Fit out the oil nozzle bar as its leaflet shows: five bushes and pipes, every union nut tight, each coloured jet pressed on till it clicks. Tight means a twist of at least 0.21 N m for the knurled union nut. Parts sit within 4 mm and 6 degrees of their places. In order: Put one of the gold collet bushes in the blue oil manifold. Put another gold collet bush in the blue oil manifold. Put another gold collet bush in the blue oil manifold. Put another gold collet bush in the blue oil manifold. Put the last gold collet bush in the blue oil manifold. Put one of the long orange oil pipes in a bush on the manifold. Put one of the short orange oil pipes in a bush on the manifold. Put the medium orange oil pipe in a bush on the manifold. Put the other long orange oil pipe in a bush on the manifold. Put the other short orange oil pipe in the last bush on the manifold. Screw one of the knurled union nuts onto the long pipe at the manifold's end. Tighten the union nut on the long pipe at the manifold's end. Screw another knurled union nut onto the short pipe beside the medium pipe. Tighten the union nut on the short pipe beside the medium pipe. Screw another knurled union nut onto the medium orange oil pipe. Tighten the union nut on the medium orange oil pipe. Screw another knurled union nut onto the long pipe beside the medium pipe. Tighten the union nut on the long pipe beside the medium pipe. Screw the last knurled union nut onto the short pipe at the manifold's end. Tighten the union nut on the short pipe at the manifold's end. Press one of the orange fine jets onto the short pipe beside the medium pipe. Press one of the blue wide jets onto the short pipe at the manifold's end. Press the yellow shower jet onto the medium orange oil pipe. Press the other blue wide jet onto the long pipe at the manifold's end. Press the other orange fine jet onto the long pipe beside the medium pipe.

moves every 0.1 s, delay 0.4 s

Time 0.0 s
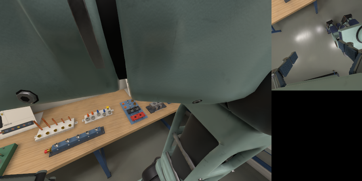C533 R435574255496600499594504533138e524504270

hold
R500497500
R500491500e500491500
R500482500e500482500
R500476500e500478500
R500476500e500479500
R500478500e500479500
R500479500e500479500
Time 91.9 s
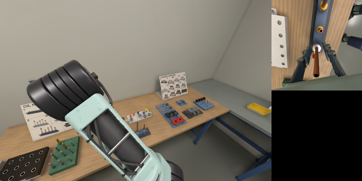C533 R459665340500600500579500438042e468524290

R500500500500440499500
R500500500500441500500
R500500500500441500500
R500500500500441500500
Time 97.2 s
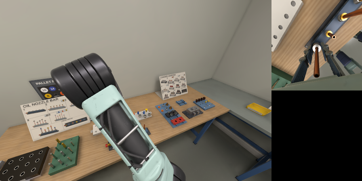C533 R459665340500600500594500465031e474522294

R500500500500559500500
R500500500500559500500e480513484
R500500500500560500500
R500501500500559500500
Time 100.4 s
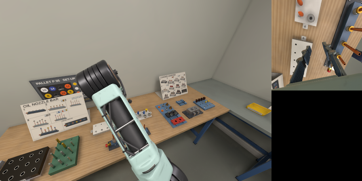C533 R473657377500600500583500444044e474529309

R520511523500448500500e524509524
R517512520500453500500e522510522
R511510514501466500500e516508515
R505505506501484500500e507504507
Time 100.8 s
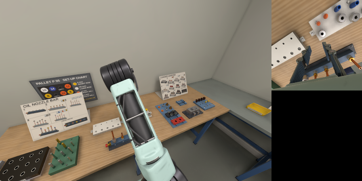C533 R482660387500600500598500521044e484531321

Re501500501
R500499500500500500500
hold
hold
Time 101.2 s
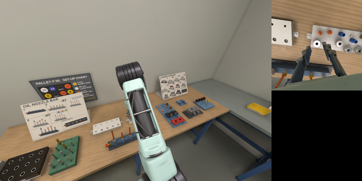C533 R488665394500600500569500572044e493535330

R500510500
R500518500
R500521500
R499517500
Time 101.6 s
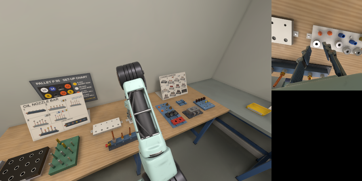C533 R488664395500600500569500573044e494535330

R499514499
R500510500
R500505500
hold
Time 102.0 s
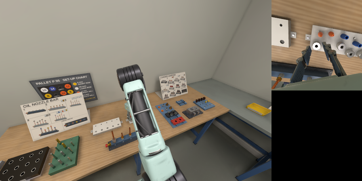C533 R489671395500600500569500573044e493538333

hold
hold
R500500500500500500460
R500500500500500500460
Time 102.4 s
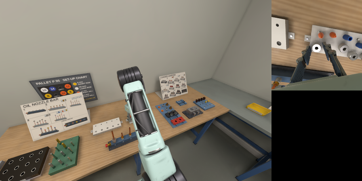C533 R488675395500600500569500573044e493541335

R500500500500500500460
R500500500500500500462
hold
hold
R500498500
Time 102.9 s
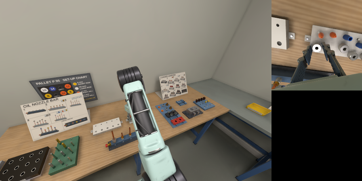C533 R488675395500600500569500573033e493541335

R500490500
R500480499500497500500
R498472494500483500500
R495469488500468500500
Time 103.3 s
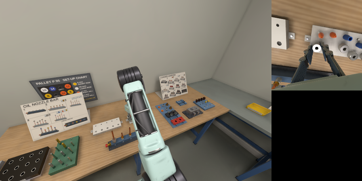C533 R488675395500600500569500573031e493541335

R491471480500456500500
R487473472500448500500
R485477466500445500500e511476475
R485480465499445499500
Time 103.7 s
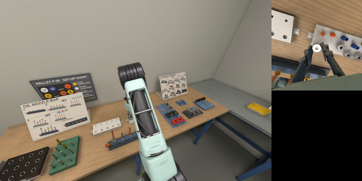C533 R488666393500600501555500583031e495536331

R485482463499444499500
R486484463499445500500
R486486461499444500500
R487488460499444500500
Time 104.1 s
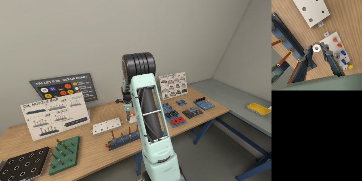C533 R482655380499600501480499598031e501524321

R489491460499445500500
R491494459499446500500
R496500466500454500500
R500504475500464500500
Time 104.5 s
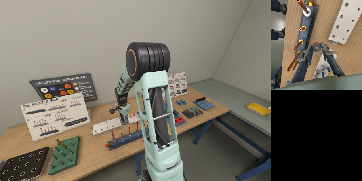C533 R476648364500600501414499551031e506516311

R501504486499480500500
R500501496499494500500
hold
hold
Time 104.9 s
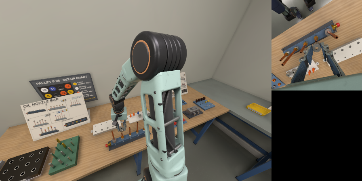C533 R473646348500600501402500479031e510511302

R500507500
R500513500
R500514500
R500511500
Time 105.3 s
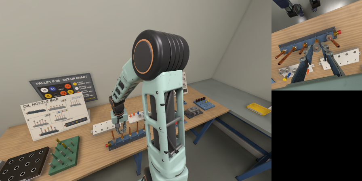C533 R473647346500600500405500469031e511511301

R500508500
R500508500500499500500
R500513500500494500500
R500519500500489500500
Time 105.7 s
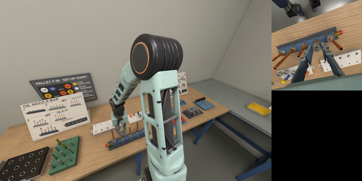C533 R473652346500600500405500469031e510513305

R500520500500486500500
R500516500500486500500
R500511500501487500500e506507513
R500507500501487500500e510506512
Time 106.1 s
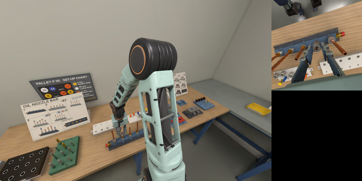C533 R473657346500600500407500463031e509515308

R501505500500492500500e508505509
R500504500e504504506
hold
hold
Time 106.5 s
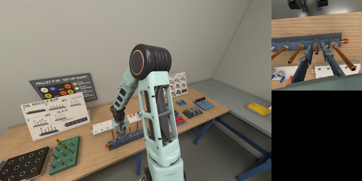C533 R473663346500600500417500445031e509519315

R501503500500525500500
R500503500500549500500
R500502500500559500500
R500502500500561500500
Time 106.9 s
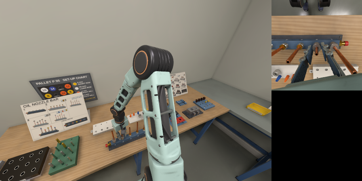C533 R473664346500600500419500441031e511520318

R500502500500561500500
R500502500500561500500
R500502500500561501500e481499491
R500502500500561501500
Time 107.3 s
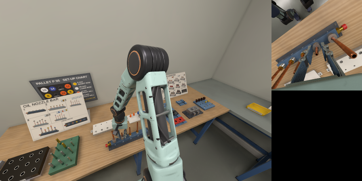C533 R473664346500600500400499504031e507519315

R500502500500561500500
R500502500500561500500
R500502500500561500500
R500502500500560500500
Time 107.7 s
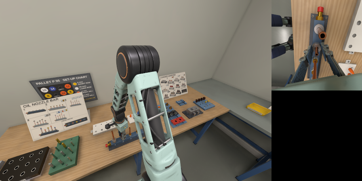C533 R473664346499600500441499580031e500518311

R500502500500560500500
R500502500500560500500
R500502500500560500500e481504490
R500501500500561501500
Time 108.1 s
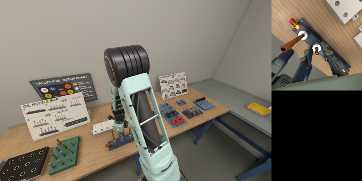C533 R473664346500600500526500597031e493518307

R500501500500560501500
R500501500499560500500
R500501500499561500500
R500501500500560500500e479507489
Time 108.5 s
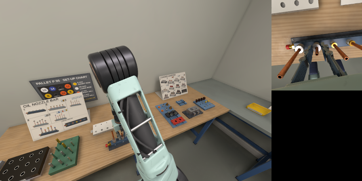C533 R473664346500600501595500530031e484519302

R500501500500561500500
R500501500500560500500
R500501500500561500500
R500501500500560500500
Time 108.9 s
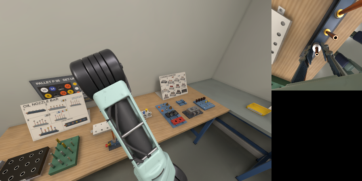C533 R473664346500600500589500454031e479520299

R500501500500560500500e476513486
R500501500500560499500
R500501500500561499500
R500501500500561500500
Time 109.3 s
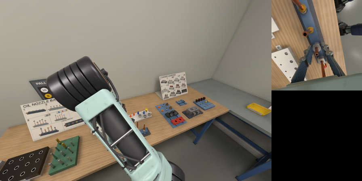C533 R473665346499600500520500402031e471524295

R500501500500561500500
R500501500500556500500
R500500500500536500500
hold
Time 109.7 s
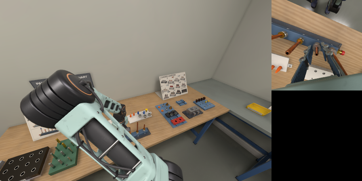C533 R474665346500600500436500423031e461529289

R500500500500502500500
hold
R500501500500500500511
hold
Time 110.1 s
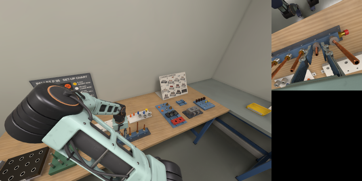C533 R474665346500600500403500477031e455534285

hold
hold
R500499500500497500500
R500499500500477500500e504496503
R500500500500455500500
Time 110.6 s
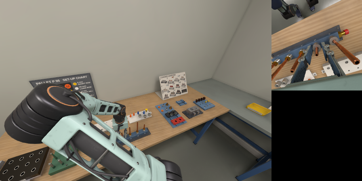C533 R474665346500600500403500477040e455534285

R500500500500445500500
R500500500500444500500
R500499500500444500500
R500499500500444500500
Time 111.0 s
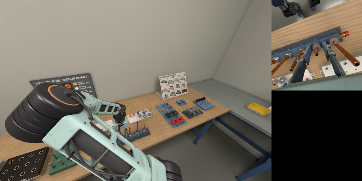C533 R474665346500600500407500464042e455534285

R500500500500444500500
R500500500500444500500
R500500500500444500500
R500500501500444500500e516493509
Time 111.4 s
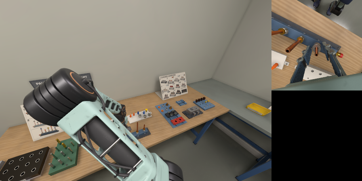C533 R473665346500600500475500403042e466526292

R500500500500443500500
R500500500500443500500
R500499500500443500500
R500500500500444500500
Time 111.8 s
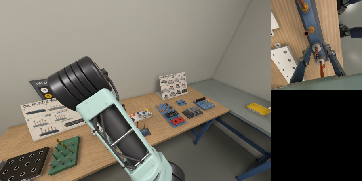C533 R473665346500600500546500411042e472523295

R500500500500444500500
R500500500500444500500
R500500500500444500500
R500500500500444500500
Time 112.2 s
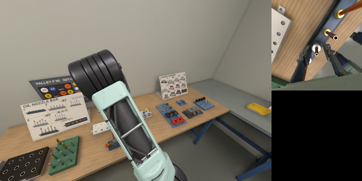C533 R473665346500600500597500477042e479520299

R500500500500445500500
R500500500500444500500e512499507
R500500500500444500500
R500500500500443500500
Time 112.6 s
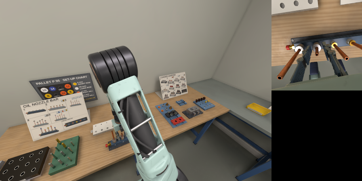C533 R473665346500600500582500558042e487519304

R500500500500444500500
R500500500500444500500
R500500500500444500500
R500500500500443500500
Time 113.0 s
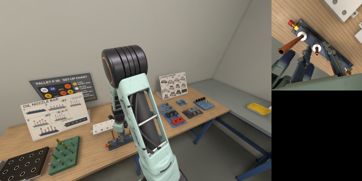C533 R473665346500600500511500599042e493518307

R500500500500445500500
R500500500500445500500
R500500500500444500500e513502507
R500500500500444500500
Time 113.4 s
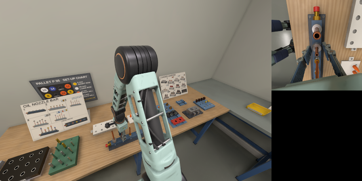C533 R473665346500600500432500574042e500518311

R500500500500445500500
R501500500500449500500e521505513
R500500500500468500500
R500500500500489500500
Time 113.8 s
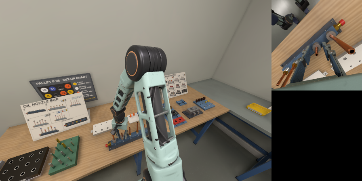C533 R473664346500600500400500498042e506519315

hold
hold
R500500500500500501460
R500500500500500501460
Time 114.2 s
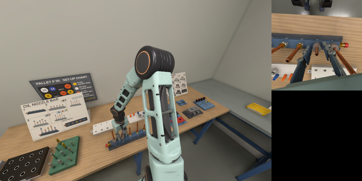C533 R473664346500600500425500434042e513521319

R500500500500500500461
hold
hold
hold
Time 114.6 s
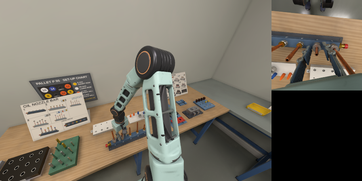C533 R473664346499600500426500433040e513521319

R500500500500504500500
R500501500500525500500
R500501500500547500500
R500501500500558500500
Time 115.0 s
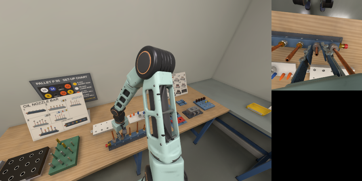C533 R473664346499600500426500433031e513521319

R500501500500560500500
R500501500500559500500
R500501500500559500500
R500501500500560500500
